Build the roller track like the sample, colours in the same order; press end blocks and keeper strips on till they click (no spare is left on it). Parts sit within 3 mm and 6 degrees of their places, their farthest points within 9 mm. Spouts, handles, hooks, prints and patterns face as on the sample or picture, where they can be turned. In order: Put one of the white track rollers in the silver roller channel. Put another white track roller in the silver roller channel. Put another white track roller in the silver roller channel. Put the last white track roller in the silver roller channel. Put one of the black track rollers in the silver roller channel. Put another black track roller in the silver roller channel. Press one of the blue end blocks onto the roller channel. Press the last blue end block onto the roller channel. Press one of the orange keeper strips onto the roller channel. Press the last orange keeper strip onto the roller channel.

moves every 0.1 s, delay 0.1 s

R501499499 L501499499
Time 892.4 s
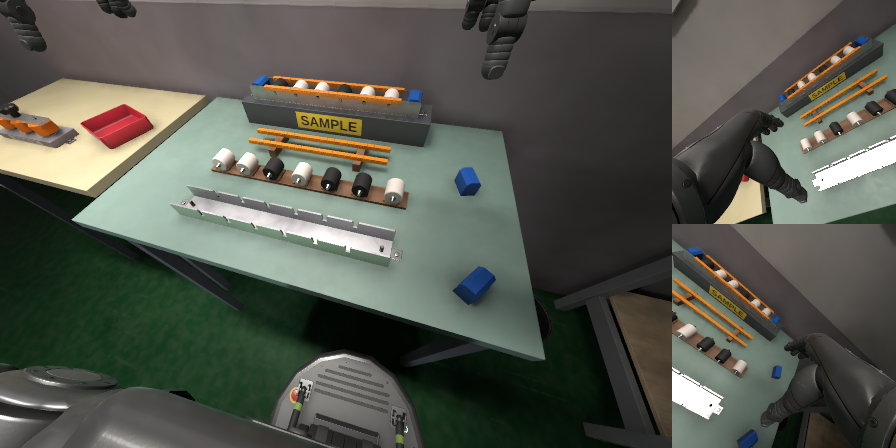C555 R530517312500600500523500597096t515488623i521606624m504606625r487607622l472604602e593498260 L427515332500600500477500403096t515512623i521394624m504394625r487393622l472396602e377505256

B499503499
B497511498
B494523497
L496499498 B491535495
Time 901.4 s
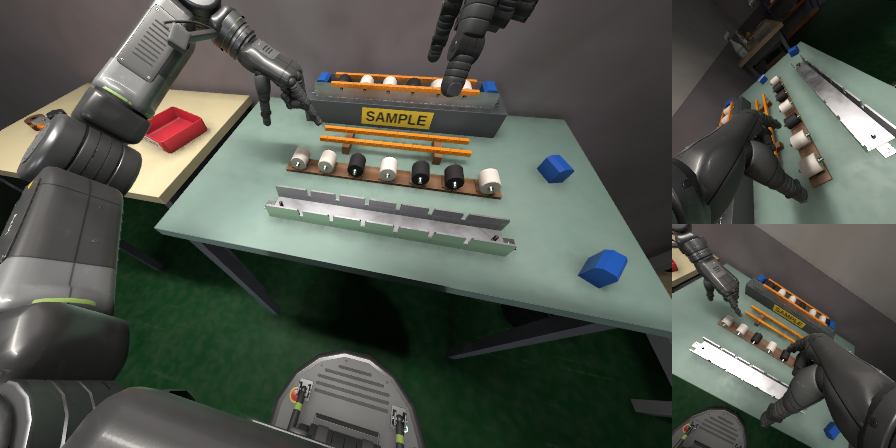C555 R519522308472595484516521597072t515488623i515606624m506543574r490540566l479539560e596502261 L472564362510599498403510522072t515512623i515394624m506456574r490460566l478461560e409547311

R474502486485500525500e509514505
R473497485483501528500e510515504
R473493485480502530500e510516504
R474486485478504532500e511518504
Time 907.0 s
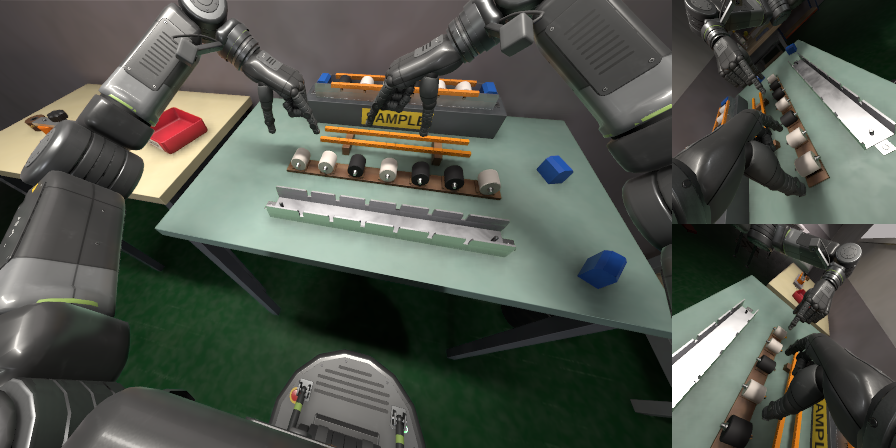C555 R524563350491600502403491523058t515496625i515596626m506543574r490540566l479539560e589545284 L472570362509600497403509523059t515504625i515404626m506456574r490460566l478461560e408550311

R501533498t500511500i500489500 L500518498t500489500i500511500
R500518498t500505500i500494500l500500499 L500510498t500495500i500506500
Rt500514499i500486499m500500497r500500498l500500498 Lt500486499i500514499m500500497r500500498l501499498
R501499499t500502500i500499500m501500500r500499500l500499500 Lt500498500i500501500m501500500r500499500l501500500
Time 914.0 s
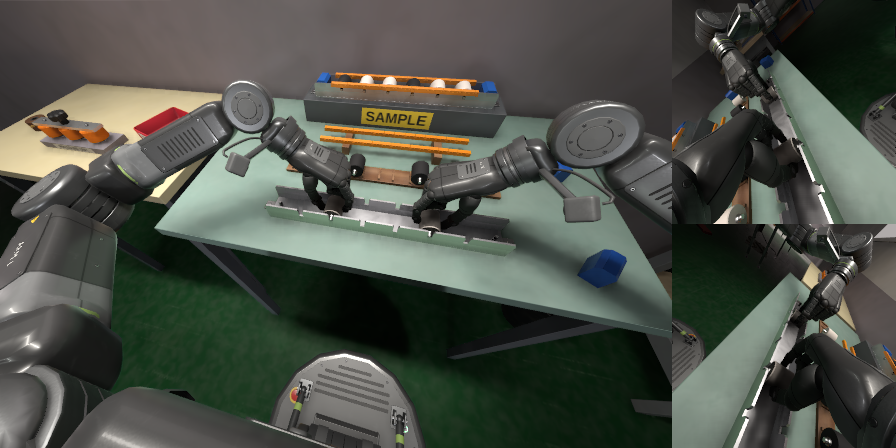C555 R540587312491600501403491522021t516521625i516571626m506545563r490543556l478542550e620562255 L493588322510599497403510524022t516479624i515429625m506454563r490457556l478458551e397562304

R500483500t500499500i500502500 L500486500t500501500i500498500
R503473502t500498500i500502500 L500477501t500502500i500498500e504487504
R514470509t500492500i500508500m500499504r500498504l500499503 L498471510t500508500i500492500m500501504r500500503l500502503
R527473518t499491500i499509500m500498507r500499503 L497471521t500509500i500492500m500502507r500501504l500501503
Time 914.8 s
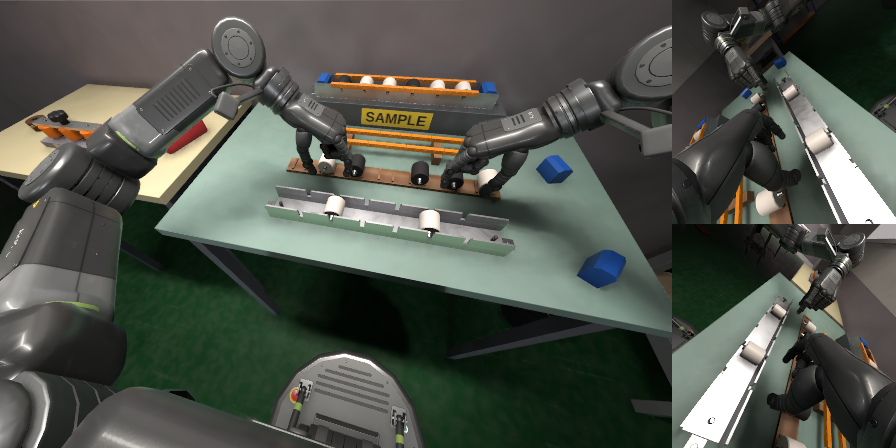C555 R556575323491600501403491522036t515512625i515582626m506544571r490541562l478540556e619556257 L491575337510599496403510524036t516488624i515419625m506456572r490459563l478461556e402556308

R541499528r500500502 L494500541t499500500r500500502
R539500527r500500502 L495501538501499500500r500501502l500500502
R533504522r500500502l500500501 L496504532l500500502
R523507516r500499501 L497507522
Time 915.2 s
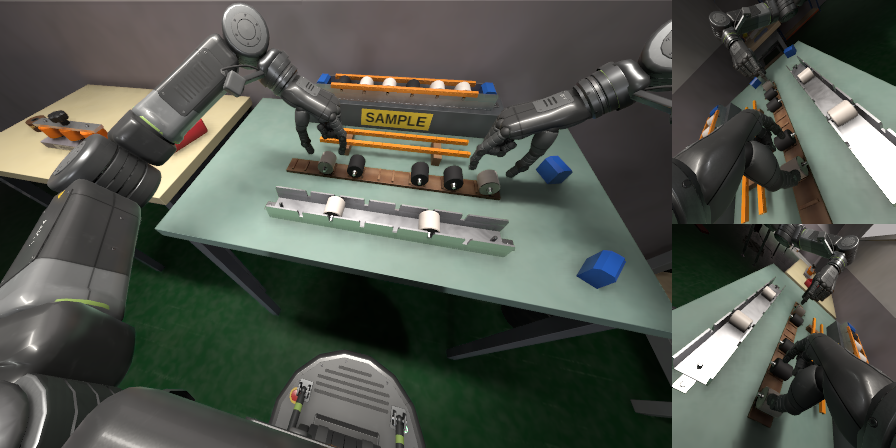C555 R572576335490599502403490522036t515511625i515582626m506543574r490541565l479539559e617555260 L489576354510599497403510523036t515489624i515419625m506457574r490459565l479461558e410555312

R512505508r500499501 L498505511
hold
hold
L499499498
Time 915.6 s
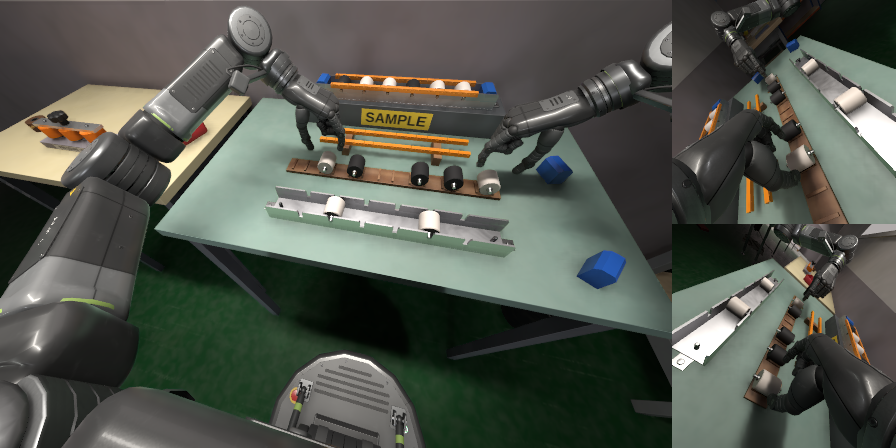C555 R577578338490600502403490522036t515511625i515582626m506543574r490540566l479539559e615555263 L489578359510599498403510523036t515489624i515419625m506457574r490460566l479461559e413555313

hold
hold
hold
R500506499500501500500t500505500i500495500 L500506499t500495500i500505500
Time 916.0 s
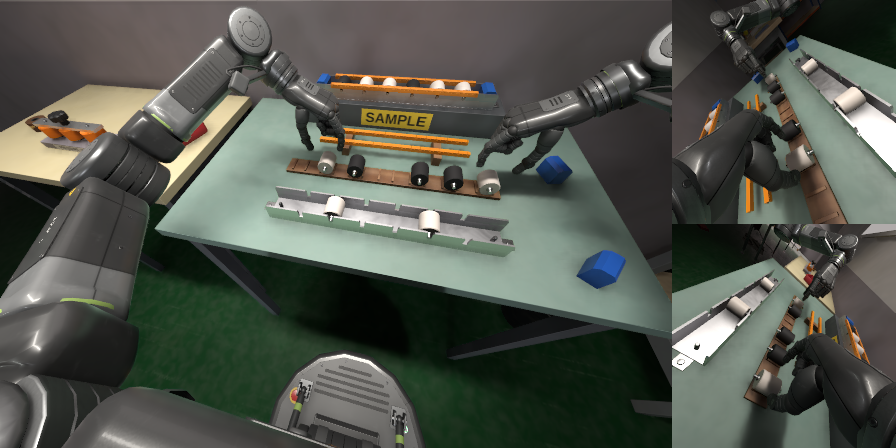C555 R577578338491600502403490522036t515511625i515582626m506543574r490540566l479539559e615555263 L488578359510599498403510522036t515489624i515419625m506457574r490460566l479461559e413555313

R500514499 L500513499501499501500e499503500
R500519499500501500500i500495500 L500519500t500495500i500505500e498506499
R500518499t500504500i500494500 L500518500t500496500i500505500e499507499
R500515499t500504500i500494500 L500516499t500496500i500505500
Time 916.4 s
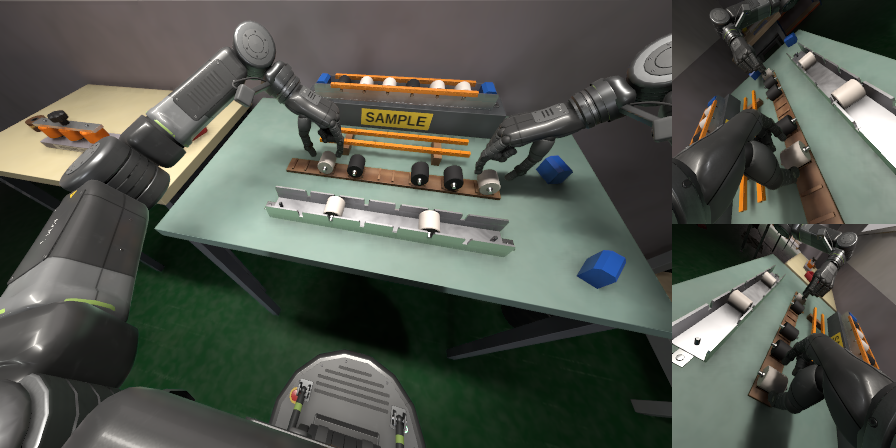C555 R577583338491600502403490523029t515516625i515576626m506543574r490540566l479539559e615558262 L488583359509600499403509522028t515484625i515424625m506457574r490460566l479461559e412556312

R499511499t499504500i500494500 L500510498t500496500i500505500
R499505499t499505500i500494500 L499505498t500496500i500505500
Rt500505500i500494500 L499501499t500496500i500502500
Rt500503499i500496499 Lt500495500i500500499
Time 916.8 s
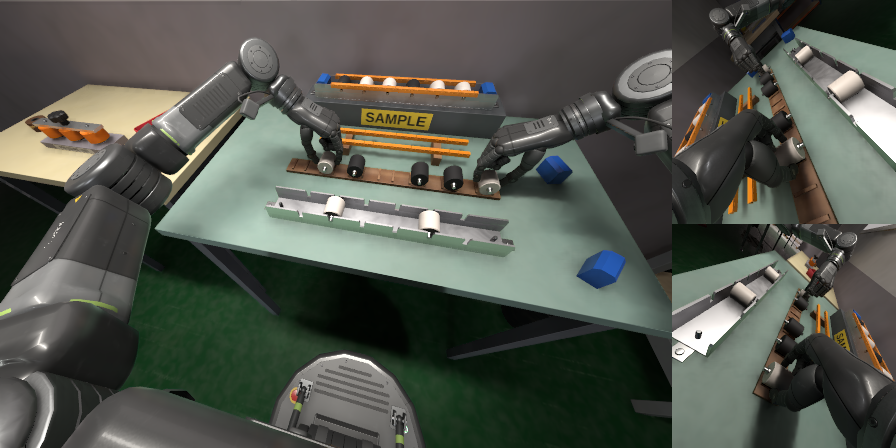C555 R577588338491600502403490523021t515520625i515570626m506543574r490540566l479539559e615560261 L489588359509600499403509522021t515479625i515428626m506457574r490460566l479461559e412559312

R500500499t501509498i501490497m500500499r500500498l500501499 Lt500499500i500503500
Rt501515496i502484495m500500497r500500497l501500497 Lt500494498i501510498m500500499r500500499l500500499
Rt502517496i503482495r500500497l501500497 Lt501488497i502517497m500500497r500500497l501500497
Ri503482495m500500497r500500497l501501497 Lt501483496i502519495m500500497
Rt501517496m500500497r500500497l501501497 Lt501484496m500500497r500500497l501499497
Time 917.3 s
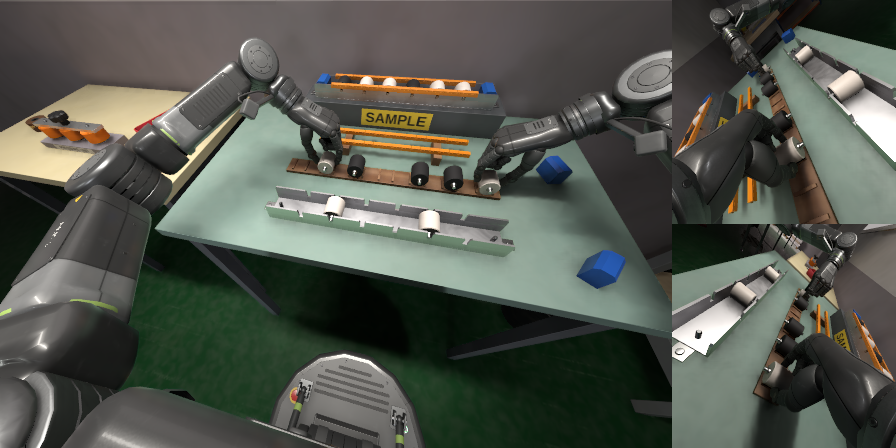C555 R577588338491600502403490523019t515522624i515569625m506543571r490540563l479539557e615560261 L489588359509600499403509522019t515477624i515429625m507457572r490460565l479461558e412559312

Rm500500497r500500497 Lm500500497r500500497
R500493499m500500497r500500497l500500498 L500492499i503518495m500500497l500500498
R499483498e500489502 L500480498m500500497r500500497l500500498
R495473494m500500497r500501497l500500498 L504470490m500500497l500500498
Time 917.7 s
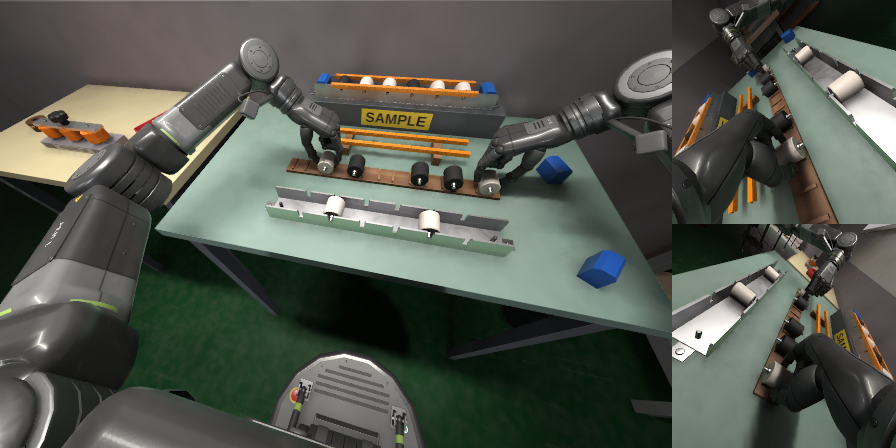C555 R577587338491600502403491523019t515522624i516569625m506544568r490540560l479540554e615560261 L488587359509600498403509522019t515477624i515430625m507457568r490460561l479460555e412559312

R489467484 L511467476
R482472474m500500497l500501499 L517475464t502483496m500500497r500499498l500499498
R476483467 L521486457
R472494464m500501498r499501499l500501499 L522496453500501500500e494500498
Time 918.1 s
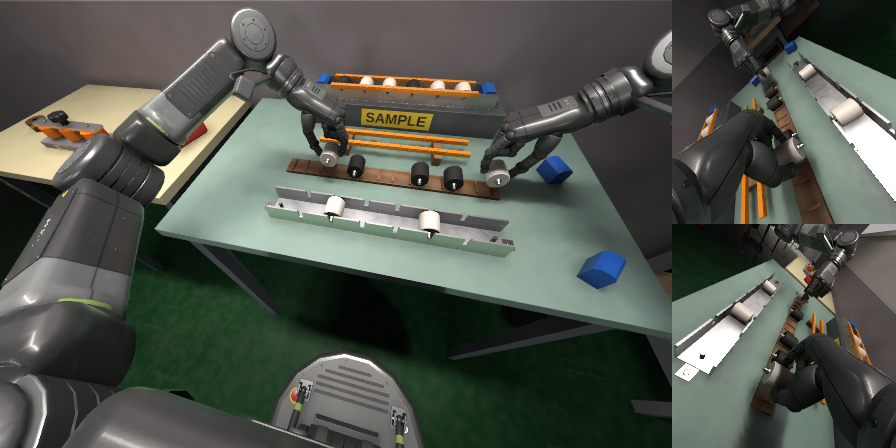C555 R572576331491600503403491523019t515522624i516569625m506544564r490541557l479540552e619556257 L494575349509600499403509522019t515477624i515430625m507457564r490459558l479460552e410555312

R471499462500500500500 L523500452m500499499r499499499l500499499e495500498
R472499463 L522500453e498500499
R473500464t502517496m500501500r500502499l500501500 L522500453e502500501
R477505469 L519504459t501483496i502517496r500499499
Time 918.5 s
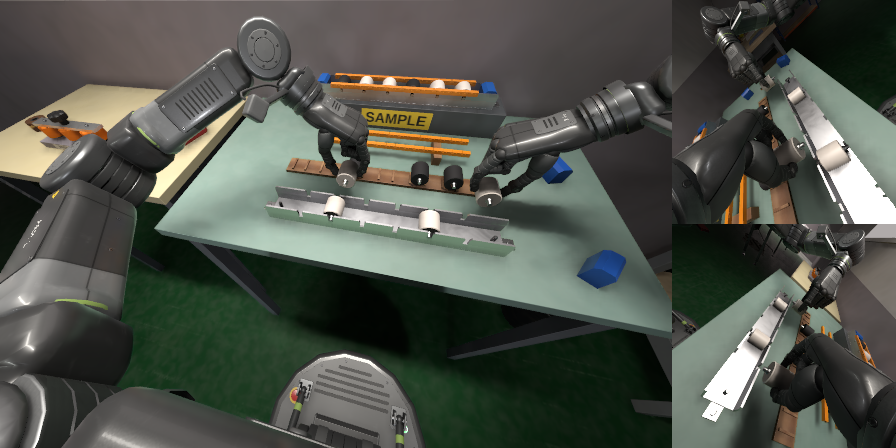C555 R560575316491600503403491523020t515522624i516569625m506545563r490542556l478541551e624557249 L503575330508600499403508522019t515477624i515430625m507456563r490458557l478458551e409555311

R483510478e505503489 L514510471
R490510487e503501493 L508511483
L503506492
R498501498
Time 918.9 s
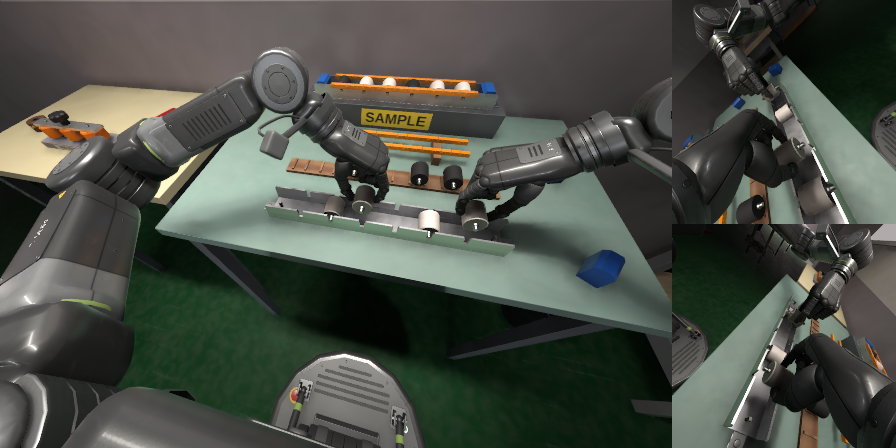C555 R555578309491600503403491523020t515522624i516569625m506545563r490543556l478542551e625558246 L508579320509600499403509523019t515477624i515430625m507456563r490458556l478458551e409556312

hold
hold
hold
R500504499501499500500 L499503500500500499500
R501510499 L499509500
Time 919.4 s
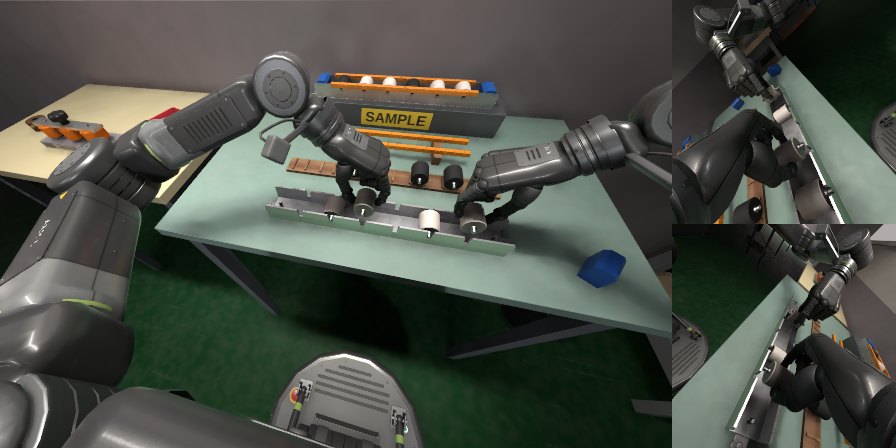C555 R554579308491600503403491523020t515522624i516569625m506545563r490543556l478542551e625558245 L508579319509600499403509523019t515477624i515430625m507456563r490458556l478458551e409556312

R501515499 L499514499
R500516499501500500500 L500516499
R499514499 L500514499
R500511499 L499511499
